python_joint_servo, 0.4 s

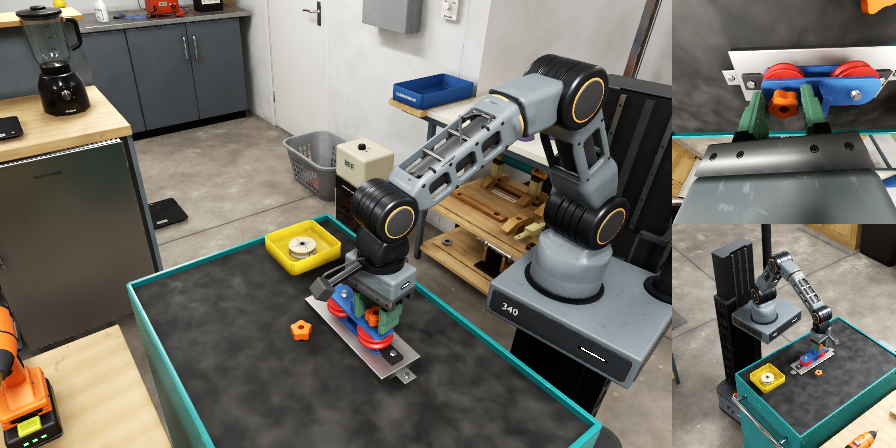R joints 13 26 90 0 64 167, 536 -115 72, 1 0 -100, -1 -100 0, 40. Torso joints 503. Base. Camera 975 249 598, -59 -61 -54, -72 69 0
arm.servo_j([0.235, 0.452, 1.564, -0.003, 1.118, 2.916])
arm.gripper.move(0.040)
torso.move(0.503)
base.move(0.000, 0.000, 0.000)

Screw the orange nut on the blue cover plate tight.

arm.servo_j([0.236, 0.452, 1.564, 0.001, 1.117, 2.298])
